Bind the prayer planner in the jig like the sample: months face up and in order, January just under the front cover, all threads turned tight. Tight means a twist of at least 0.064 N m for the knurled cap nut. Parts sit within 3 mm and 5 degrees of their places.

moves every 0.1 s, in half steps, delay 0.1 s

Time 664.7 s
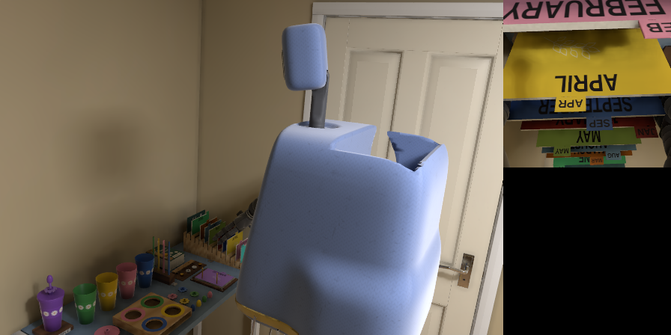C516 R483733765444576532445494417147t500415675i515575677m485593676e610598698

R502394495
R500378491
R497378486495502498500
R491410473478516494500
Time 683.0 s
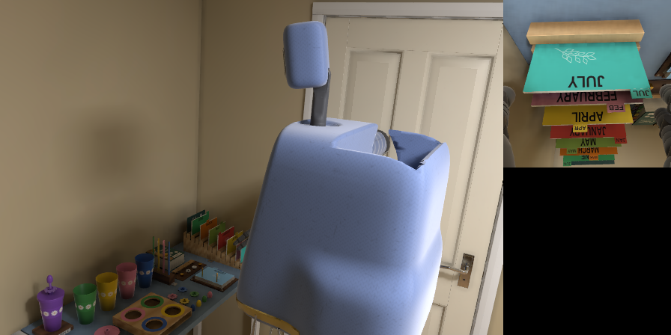C516 R509731750444577532445495417153t500405675i515593676m485594676e631590690

R490532503
R496522500
R498512497
R501504497
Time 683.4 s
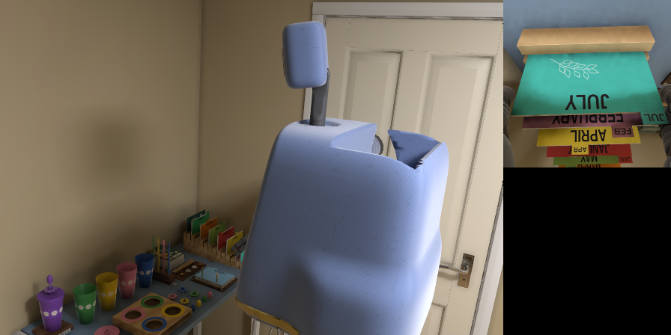C516 R507740752444577532445495417153t500405675i515593676m485594676e626594692

hold
hold
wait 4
R499496498
R499496498498500501500
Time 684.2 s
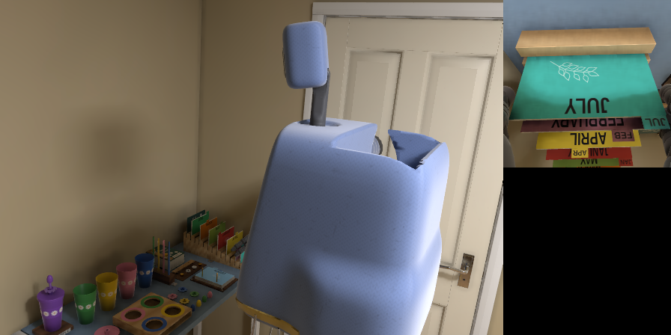C516 R507740752444577532445495417153t500405675i515593676m485594676e626595692

hold
hold
Rt500504501i500493501
Rt500500499i500493502
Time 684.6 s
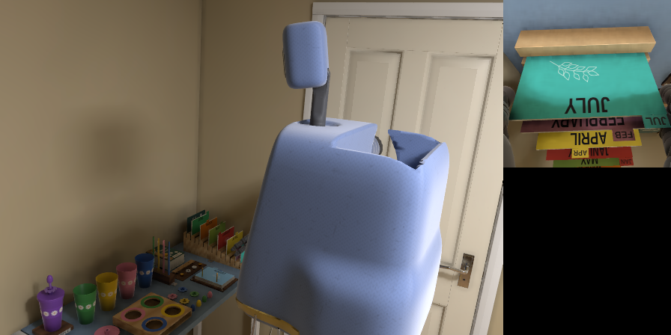C516 R507740752444577531445494417153t500405675i515593676m485594676e626595692

Rt500500499i500493501
Rt500502499i500493501
Rt500504501i500493501
Rt500506501i500493500
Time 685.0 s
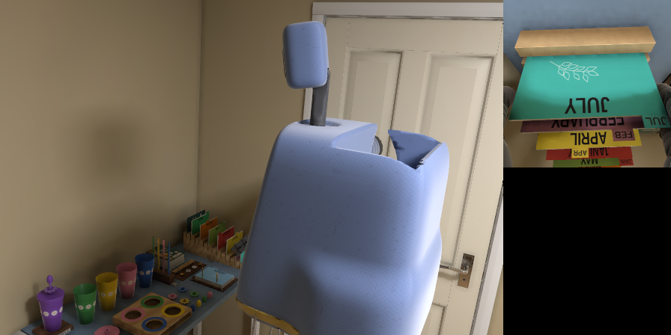C516 R507740752444577531445494417153t500407674i515584678m485594676e626595692

Rt500506501i500493500
Rt500505501i500493500
Rt500505501i500490501
Rt500505501i500488501
Rt500506501i500485502
Rt500508502i500483502
